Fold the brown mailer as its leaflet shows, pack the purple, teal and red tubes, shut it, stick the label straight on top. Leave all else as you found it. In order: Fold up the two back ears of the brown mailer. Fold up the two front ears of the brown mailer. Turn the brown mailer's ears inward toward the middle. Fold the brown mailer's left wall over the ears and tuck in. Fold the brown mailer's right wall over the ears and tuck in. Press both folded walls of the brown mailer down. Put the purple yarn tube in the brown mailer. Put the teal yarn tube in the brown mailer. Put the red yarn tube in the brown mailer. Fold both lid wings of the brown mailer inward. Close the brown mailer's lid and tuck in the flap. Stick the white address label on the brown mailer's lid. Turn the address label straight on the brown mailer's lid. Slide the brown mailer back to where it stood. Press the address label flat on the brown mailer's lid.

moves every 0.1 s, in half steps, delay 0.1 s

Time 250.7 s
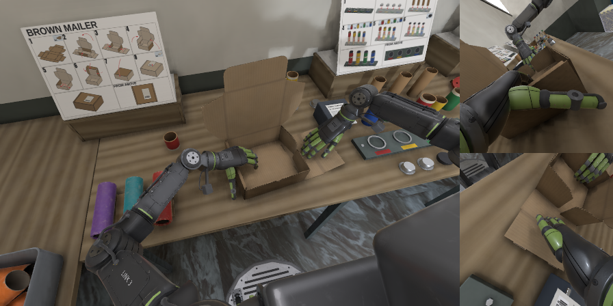C553 R594663381530595511410532470032t555604574i527644596m505657594r482645597l460623585e646603329 L513664353543589515415545472080t607515571i521420625m504420625r488419622l472417609e437625276

Rm498494509
Rm498493510
Rm498493510
Rm497492511 L496500499
Rr500500501
Rm497491511
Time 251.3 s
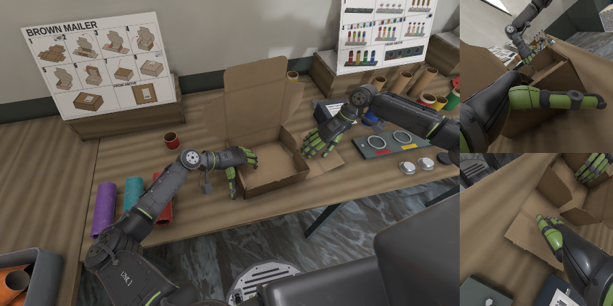C553 R593663381530595511410532470032t555604574i527644596m505657596r482645597l460623585e646603329 L513664353543589515415545472080t607515571i521420625m504420625r488419622l472417609e437625276

Rr500499500
Rr500499500
R502502497501500488500m498491511r500500499 L498506499
R501474498498500492500m498491512r500501499 L497518498
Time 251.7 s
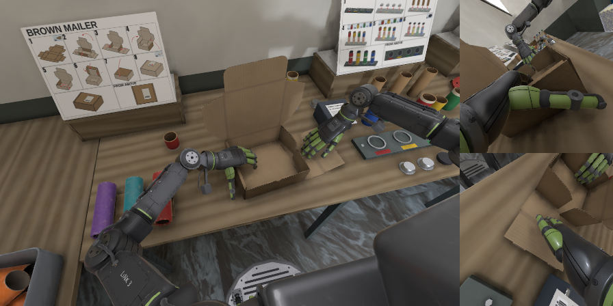C553 R593662381529595511410531470031t555604574i527644596m504656597r482644598l460623585e646603329 L513664353543589515415545472080t607515571i521420625m504420625r488419622l472417609e437625276

R496452499499500494500m499490511 L495528497
R483442496500500500500m500493507e497476508 L495530497500498500500
R468454486m501503497e494478508 L494528494
R450478481500500500500m502507493 L496528492
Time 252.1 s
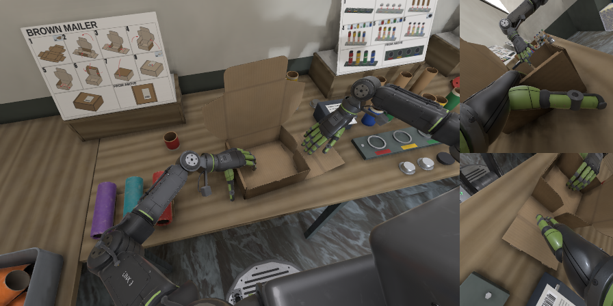C553 R591653380529595510410531469026t555604574i527644596m503646610r482645597l460623585e646599330 L512667354542589517416545472080t607515571i521420625m504420625r488419622l472417609e438626275

R437494480
R434498480
R435496479m500501498
R434496476
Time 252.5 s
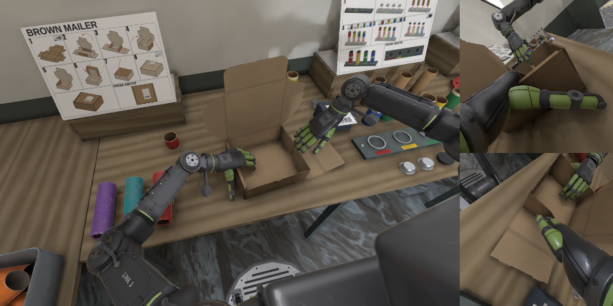C553 R577651375529595510410531469029t555604574i527644597m504653603r482645597l460623585e640599333 L512667354541590517415544472080t607515571i521420625m504420625r488419622l472417609e438626275

R458478484
R499446502
R528426512498500506500
R537428513496500514500
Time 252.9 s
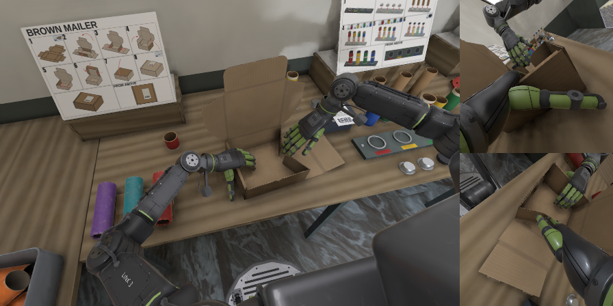C553 R574642374528596510410529469030t555604574i527644597m504653602r482645597l460623585e639596334 L512667354541590517415544472080t607515571i521420625m504420625r488419622l472417609e438626275

R533446512491500521500
R525470509488500528500e527498484
R517490507487500534500l500500501e525510483
R516498506486502536500e525516481
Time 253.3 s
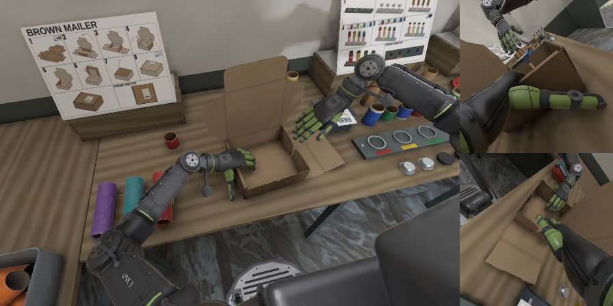C553 R579634376511599503406511467030t555604574i527644597m504653602r482645597l460623585e645596331 L512667354541590517415544472080t607515571i521420625m504420625r488419622l472417609e438626275

R513500506487502534500
R513500506488500536500
R512502503488500536500
R512500503487500534500
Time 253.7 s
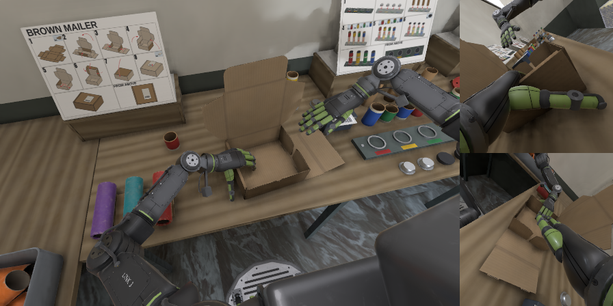C553 R582634377479598493408478468030t555604574i527644597m504653602r482645597l460623585e649601328 L512667354541590517415544472080t607515571i521420625m504420625r488419622l472417609e438626275

R509500504490500527500
R503500502494500513500
hold
hold
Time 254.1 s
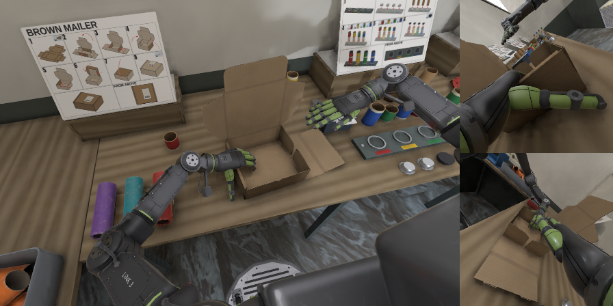C553 R583634378467594488411465469030t555604574i527644597m504653602r482645597l460623586e648603327 L512667354541590517415544472080t607515571i521420625m504420625r488419622l472417609e438626275

hold
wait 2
R496498499
hold
hold
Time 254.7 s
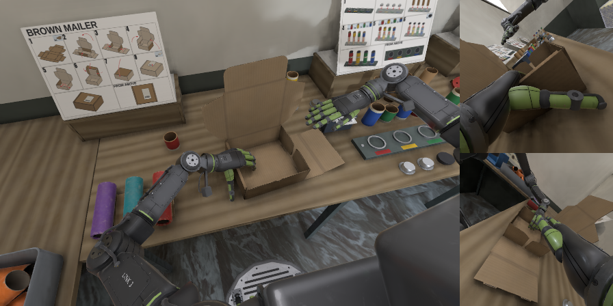C553 R583634377468594488411466469030t555604574i527644597m504653602r482645597l460623586e648603327 L512667354541590517415544472080t607515571i521420625m504420625r488419622l472417609e438626275

hold
Rt503498501i500498502m500500501
Rt519481512i498490511m500494507r500498502
Rt522452530i496477520m500480516r502489511l502497503
Rt500425544i495469523m500464520r503479518l506491510
Rt456411539i497478514m500463515r504470519l508489511
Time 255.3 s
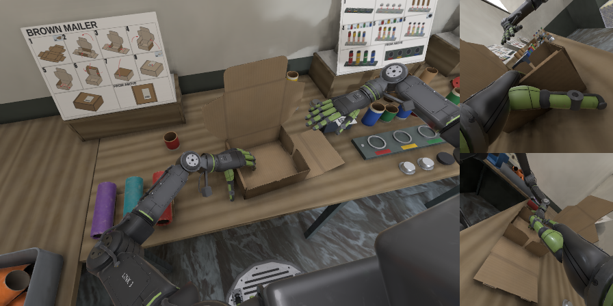C553 R583634377468594488411466469052t576560603i523622616m504632618r484634608l462619589e648603327 L512667354541590517415544472080t607515571i521420625m504420625r488419622l472417609e438626275

Rt441430521i498484508m500477508r503481511l509488511
Rt459459503m500488502r502485506l506493506
Rt484481497r501491503
Rt492493498l502496503
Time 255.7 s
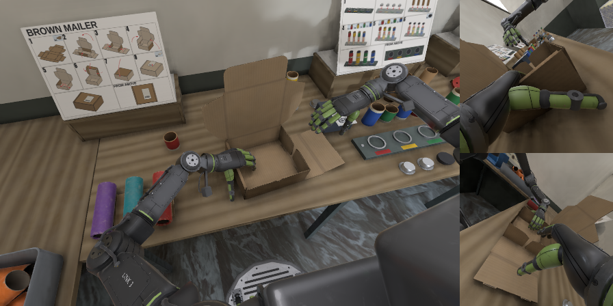C553 R583634377468594488411466469096t521490624i521606624m504607625r487610621l471608600e648603327 L512667354541590517415544472080t607515570i521420625m504420625r488419622l472417609e438626275

R503500499t494513500i500488501m500487500r500485501l502488507
R510500499503500499500t495514501
R516502498506500499500t498513500i500487500m500487500r500489500l500491504
R518502498t500506500i500488500m500488500r500489500l500490504
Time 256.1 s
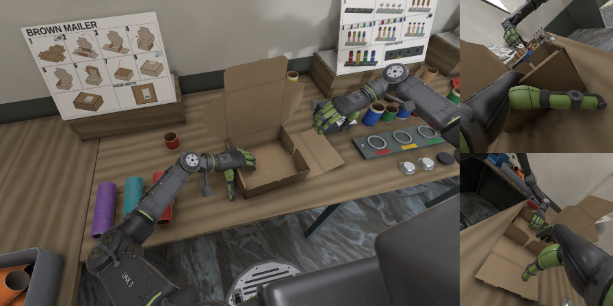C553 R585635377468594490411467469077t515501624i521593625m504594625r487595622l472596607e650603326 L512667354541590517415544472080t607515570i521420625m504420625r488419622l472417609e438626275

R518502498503500499500t500513500i500487500m500488500r500489500l500492503
R520504499504500498500t500508498i500488500m499488500r500489500l500490502
R520518499504500498500t500499498i500495500m499495500r500495500l500494500
R520538499504500498500t500501499i500497500m500496500r500495500
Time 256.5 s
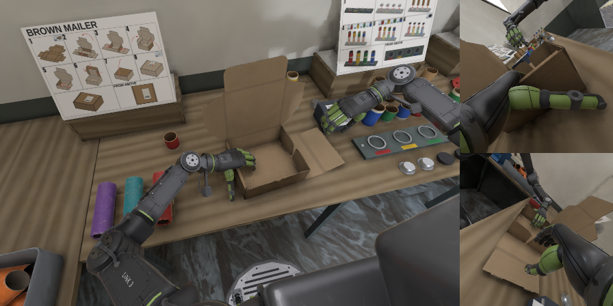C553 R590637377469595493411468468054t515511624i521579625m504580625r487582622l472584610e652603324 L512667354541590517415544472080t607515570i521420625m504420625r488419622l472417609e438626275

R517558499503500499500t500503500r500496500l500497500
R510572499m500498500l500497500
R504580501t500501500e491524499
R503580499t501509500i500495500m500497500e487524501
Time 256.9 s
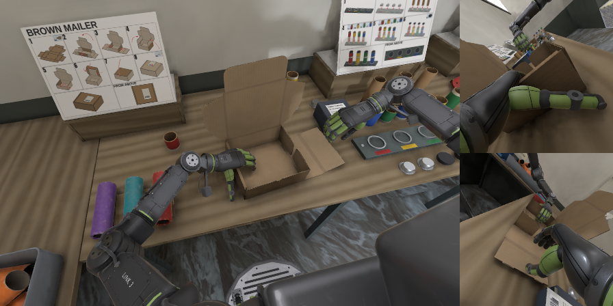C553 R593652377469595494411469468050t515513624i521578625m504578625r487578622l472581609e652608322 L512667354541590517415544472080t607515570i521420625m504420625r488419622l472417609e438626275

R497562498502498501500t500502500i500499500m500499500e487522501
R484530494499498504500t500509499i500496500m500498500
R474506492497500508500t500498500i500502500m500501500
R469498489497500508500t500498500
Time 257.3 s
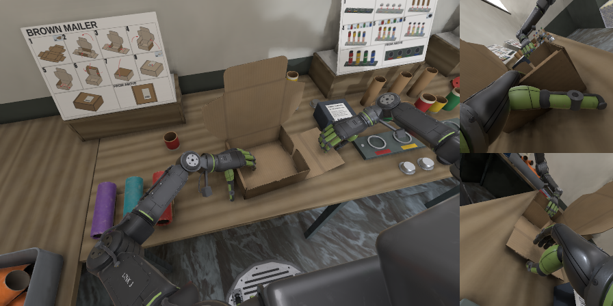C553 R591660377467594493412466467043t515517624i521575625m504576625r487578622l472581609e650612322 L512667354541590517415544472080t607515570i521420625m504420625r488419622l472417609e438626275

R471496490498500506500
R484494494
R494498498499500502500
hold
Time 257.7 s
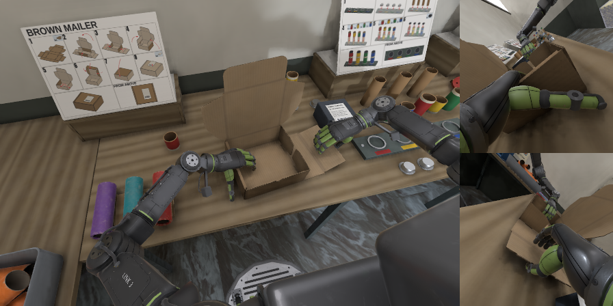C553 R587660375463593492413462468048t515514624i521577625m504577625r487578622l472581609e649613322 L512667354541590517415544472080t607515570i521420625m504420625r488419622l472417609e438626275

hold
Rt500503500
R489482495498500503500
R474454492495500511500
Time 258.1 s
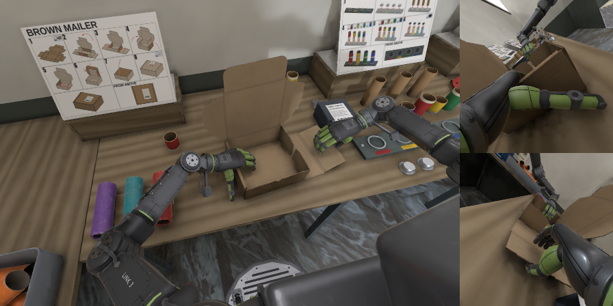C553 R587660375462592492413462468048t515514624i521577625m504577625r487578622l472581609e649613322 L512667354541590517415544472080t607515570i521420625m504420625r488419622l472417609e438626275

R462436489493498517500t500504500
R454432486493498517500
R451432487493500514500t499504500
R447436486494500508500e499486509
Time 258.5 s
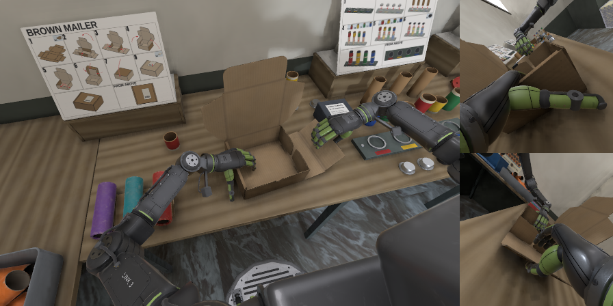C553 R577645372451586487419450469048t515514624i521577625m504577625r487578622l472581609e649612322 L512667354541590517415544472080t607515570i521420625m504420625r488419622l472417609e438626275

R441442485495500504500
R436448484496500502500t499505500
R431456485496500502500
R425464484494500501500
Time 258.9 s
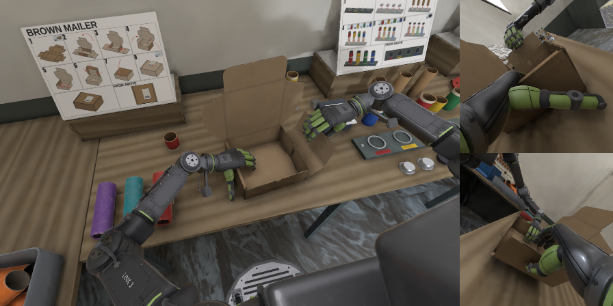C553 R566634369450585484420448470046t515516625i521577625m504577625r487578622l472581609e647610326 L512667354541590517415544472080t607515570i521420625m504420625r488419622l472417609e438626275

R422472480e476494518
R421484474
R424498474t499501499
R424514474
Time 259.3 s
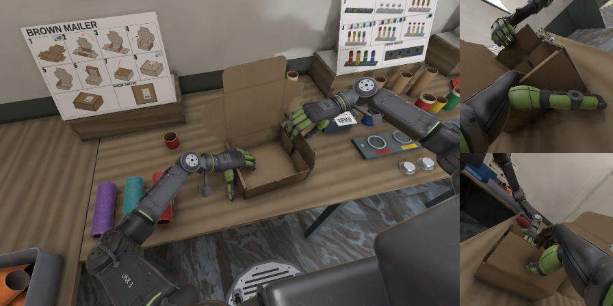C553 R549629364450585482420447471045t514518625i521577625m504577625r487578622l472581609e641610329 L512667354541590517415544472080t607515570i521420625m504420625r488419622l472417609e438626275

R457502486
R516468506
R564450523t501503500
R583458531498502503500e537474488
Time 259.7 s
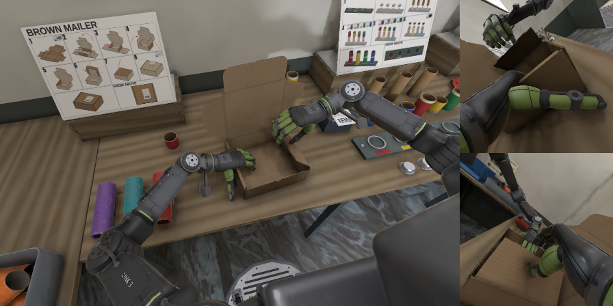C553 R546626363450585482420447472046t514517624i521577625m504577625r487578622l472581609e641609330 L512667354541590517415544472080t607515570i521420625m504420625r488419622l472417609e438626275

R591474534497500505500e534480484
R593490533497500505500e526492486
R592502535498500503500t501500501e520494487
R591512536498500503500t500499500e512496493
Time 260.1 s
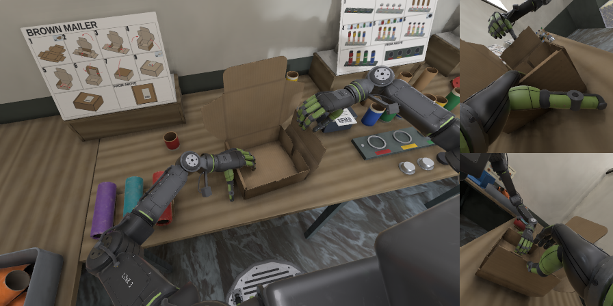C553 R569622371447582481422443473044t515518624i521577625m504577625r487578622l472581609e648606326 L512667354541590517415544472080t607515570i521420625m504420625r488419622l472417609e438626275

R590520538t500498500e504494501
R587530539499498502500
R584532539
R583534541
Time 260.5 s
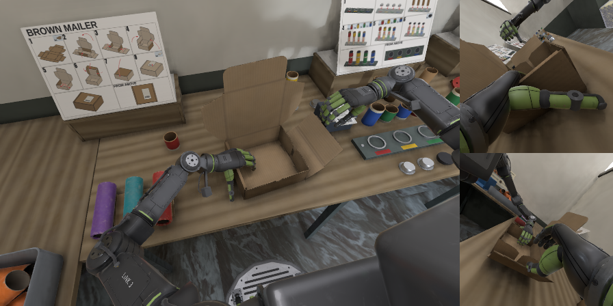C553 R586626379444581480424441473046t515516624i521577625m504577625r487578622l472581609e647606327 L512667354541590517415544472080t607515570i521420625m504420625r488419622l472417609e438626275

R564526530498500499500
R529512514
hold
hold
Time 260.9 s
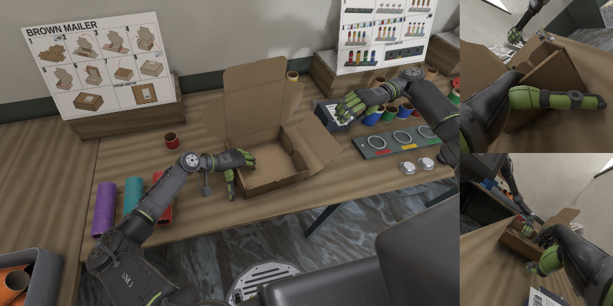C553 R597631384444580480424441473046t515516624i521577625m504577625r487578622l472581609e643605330 L512667354541590517415544472080t607515570i521420625m504420625r488419622l472417609e438626275

hold
Rt517481499i500515500m500516500r500517500l502504500
Rt517476500i500510501m500519502r500519500l502513497
Rt516472497i500508501m500519501r500518499l501513497
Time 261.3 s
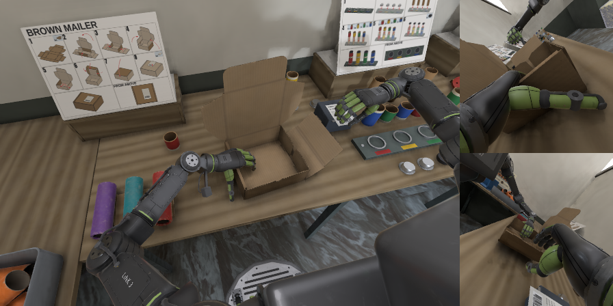C553 R597631384445581480424441473064t524506625i521585626m504586626r487587623l473584609e643605330 L512667354541590517415544472080t607515570i521420625m504420625r488419622l472417609e438626275

Rt516474491i500504501m500516499r500511499l500511497
Rt518477486i500505500r500508500l499507498
Rt520485487i500506500r500506500l499506498
Rt519493489i500506500r500504500l499506497
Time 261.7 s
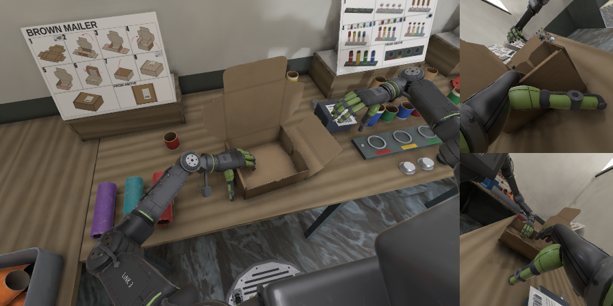C553 R597631384445581480424441473096t546474614i521592626m504605625r487604622l473598605e643605330 L512667354541590517415544472080t607515570i521420625m504420625r488419622l472417609e438626275

Rt516499492i500505500l499505497
Rt517501492i500506499
Rt516502492i500508498l500502499
Rt514502492l500500501
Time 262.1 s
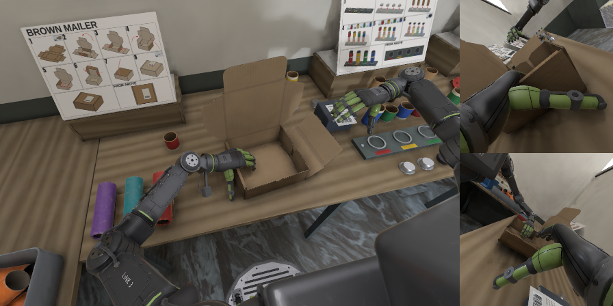C553 R597631384445581480424441473096t572475603i521602625m504606625r487606622l472604602e643605330 L512667354541590517415544472080t607515570i521420625m504420625r488419622l472417609e438626275

Rt515500487
R498504499t515500485l500500501
R502526501501500498500t514502487l500501499
R506550502502500497500t511503490l500502499
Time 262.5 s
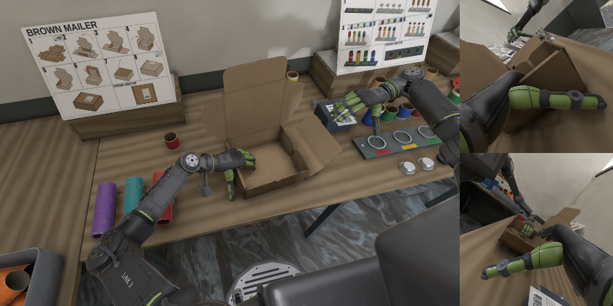C553 R597632384445581480424441473096t589476589i521605625m504606625r487606622l472603603e642606330 L512667354541590517415544472080t607515570i521420625m504420625r488419622l472417609e438626275

R506560502501500496500t510504490
R502560501501498496500t512505485
R486550496
R469536489501500498500
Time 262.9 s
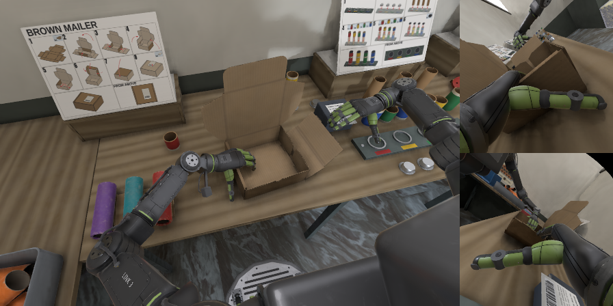C553 R597646384447582480422443472096t605483572i521605625m504606625r487606622l472605602e638610332 L512667354541590517415544472080t607515570i521420625m504420625r488419622l472417609e438626275

R461512486e519512482
R458488484e527502484
R450478481501500503500
R442476479498500506500
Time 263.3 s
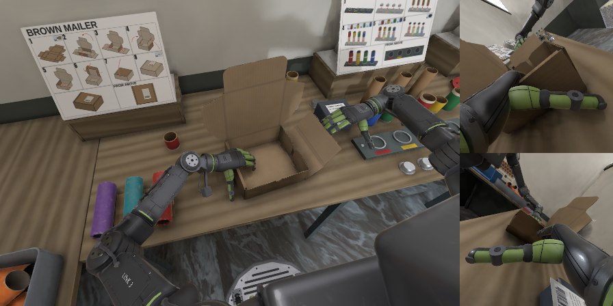C553 R590647381447583481422444472096t607484570i521605625m504606625r487606622l472605602e642612328 L512667354541590517415544472080t607515570i521420625m504420625r488419622l472417609e438626275

R433476477496500509500
R428478474497500512500
R422484472498500511500
R421490471m501502500e498510496
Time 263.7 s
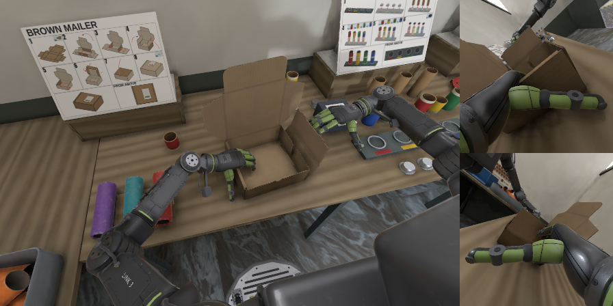C553 R575642376442578479426438473096t607484570i521605625m504606625r487606622l472605602e643615326 L512667354541590517415544472080t607515570i521420625m504420625r488419622l472417609e438626275

R421498471501500498500e494504501
R422506472503500492500m501503500
R432528476506500484500m500503500
R444550480510500478500m499504500
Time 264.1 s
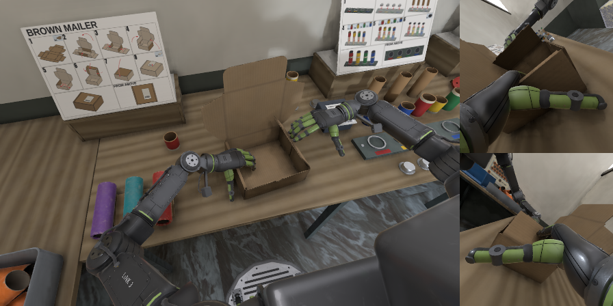C553 R559643370444581480424441473096t607484570i521605625m505606625r487606622l472605602e640616327 L512667354541590517415544472080t607515570i521420625m504420625r488419622l472417609e438626275

R459566485509500479500m498502500
R473572490504500486500i500502499m498499500
R487568494503500492500m499497500e484518499
R494554498m501497500e489514498
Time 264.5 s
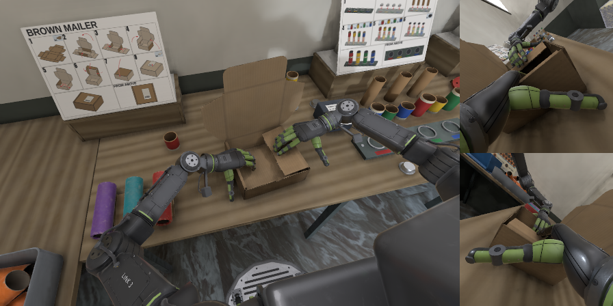C553 R551657367455588483417452470096t607484570i521606624m503609625r487606622l472605602e636620327 L512667354541590517415544472080t607515570i521420625m504420625r488419622l472417609e438626275

R489532498500500500500i501501499
R484512494499500502500i501503499
R482502495499500504500i501506498
R482502495i501507497
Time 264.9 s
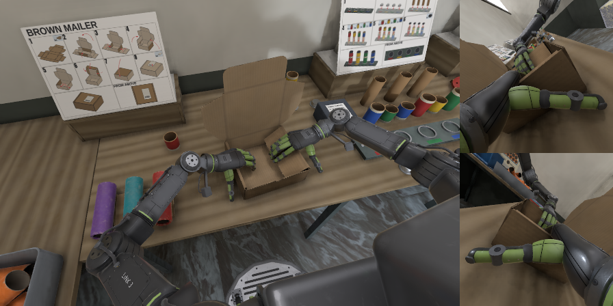C553 R548663367454587483418451471096t607484570i522608623m504606625r487606622l472605602e634622327 L512667354541590517415544472080t607515570i521420625m504420625r488419622l472417609e438626275

R488502497499502502500i500503498
Ri499499500
R500500500500500500500i499497501
Ri499497501
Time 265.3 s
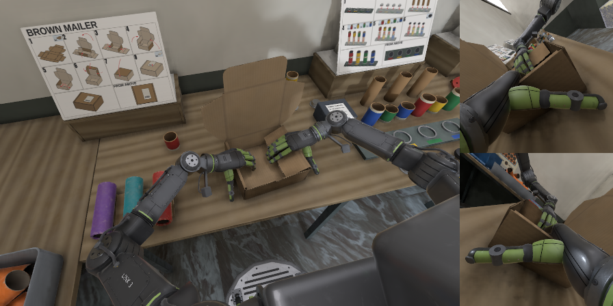C553 R547663366453586483418450471096t607484570i521607624m504606625r487606622l472605602e634623327 L512667354541590517415544472080t607515570i521420625m504420625r488419622l472417609e438626275

Ri499498501
R500498500i499500500
Rt493497509i500501499m500491500r500493500l500493504
Rt486501521i501501500m500481501r500484502l499488506
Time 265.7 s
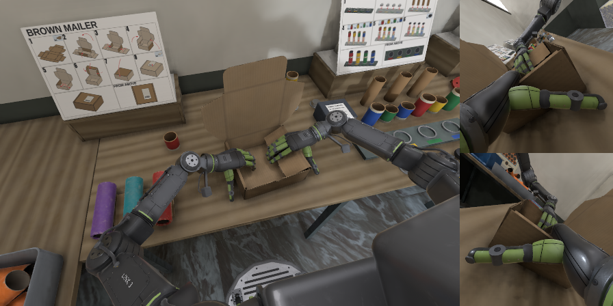C553 R547663366453587483418450471096t605483572i520607624m504604625r487605622l472603603e634623327 L512667354541590517415544472080t607515570i521420625m504420625r488419622l472417609e438626275

Rt487511524m499482501r499481503l496483507
Rt491517517i500497501m499485501r497481501l500499501
Rt495519510i500493502m500481497r498481499l502496501
Rt496517505i500481504m501482496r498481498l500494502
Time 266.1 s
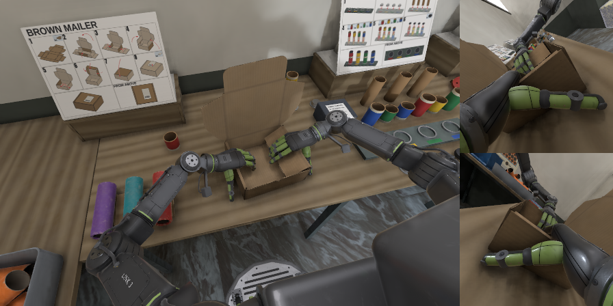C553 R546663366453587483418450471084t592496596i521605624m503584626r485587624l470595607e633623327 L512667354541590517415544472080t607515570i521420625m504420625r488419622l472417609e438626275

Rt497513503i502480504m501482495r499481497l497482505
R504498505t496513501i503480502m501483493r499481496l498482504
Rt496519500i502480500m501483493r501482495l500482502
Rt496524498i500480499m501484492r504483495l501482501
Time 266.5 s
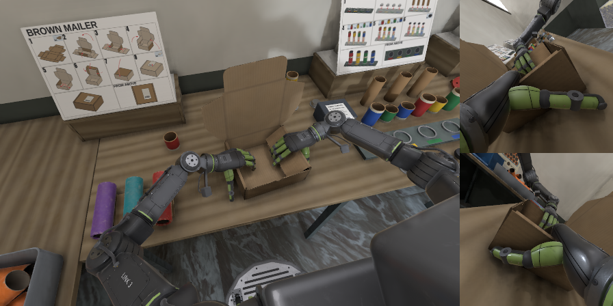C553 R546664365455587483418451469050t591506597i524578628m504565622r482570622l468576612e633623327 L512667354541590517415544472080t607515570i521420625m504420625r488419622l472417609e438626275

Rt494528498i498481497m501484492r506483494l501482500
Rt492530497i498481495m501484491r506484493l503483499
Rt491531497i498482494r504484493l505484497
Rt491527499i498483492m500490493r502485491l507487497
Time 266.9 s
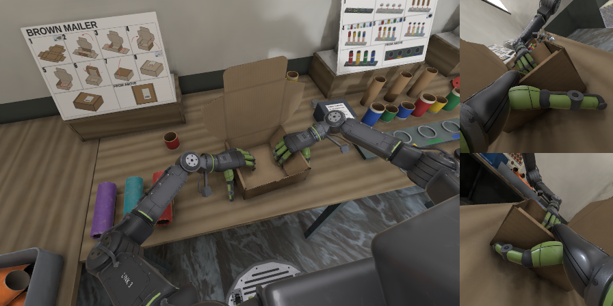C553 R547664366455588484419452467021t591518595i522556624m505553617r489554616l470557612e633623327 L511667354541590517415544472080t607515570i521420625m504420625r488419622l472417609e438626275

hold
Rt498494503i499492495m500488490r501488491l499507501
Rt497491505i499490493m501488489r501487489l499506501
Rt495490506i499489493m502488488
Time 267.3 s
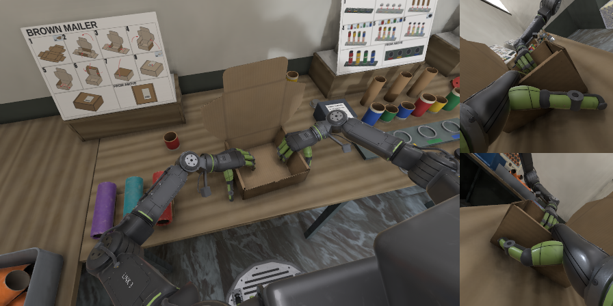C553 R547663366453587482419450468012t591517595i520544618m505545611r489543610l474552611e633623327 L511667354542589517415545472080t607515570i521420625m504420625r488419622l472417609e438626275

Rt493496506i499492494m503489487l502497498
Rt492503506m502490488r501495495l502496498
Rt492512503i499495496r501496497l502496498
Rt496519497i499495496l502495497
